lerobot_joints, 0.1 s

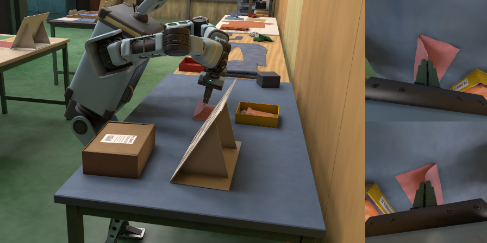R joints 135 28 -117 103 118 -69 -26, 444 -105 97, -21 10 -97, -98 0 21, 2. L joints 127 41 -108 109 116 -65 -29, 436 114 97, -20 -34 -92, 98 -1 -21, 2. Torso joints 416. Base. Camera 646 -1947 662, -15 93 -34, 98 18 3
{"right_j1.pos": 135.3, "right_j2.pos": 28.2, "right_j3.pos": -116.9, "right_j4.pos": 103.3, "right_j5.pos": 117.8, "right_j6.pos": -69.5, "right_j7.pos": -25.8, "right_grip.pos": 2, "left_j1.pos": 126.8, "left_j2.pos": 40.7, "left_j3.pos": -107.9, "left_j4.pos": 108.6, "left_j5.pos": 115.8, "left_j6.pos": -64.9, "left_j7.pos": -29.4, "left_grip.pos": 2, "t1.pos": 416.5, "forward.pos": 0.0, "left.pos": 0.0, "turn_left.pos": 0.0}

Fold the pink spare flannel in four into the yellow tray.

{"right_j1.pos": 132.2, "right_j2.pos": 26.2, "right_j3.pos": -116.7, "right_j4.pos": 96.7, "right_j5.pos": 119.8, "right_j6.pos": -71.5, "right_j7.pos": -29.8, "right_grip.pos": 0, "left_j1.pos": 125.3, "left_j2.pos": 38.3, "left_j3.pos": -109.1, "left_j4.pos": 102.1, "left_j5.pos": 119.5, "left_j6.pos": -66.2, "left_j7.pos": -33.7, "left_grip.pos": 5, "t1.pos": 417.1, "forward.pos": 0.0, "left.pos": 0.0, "turn_left.pos": 0.0}
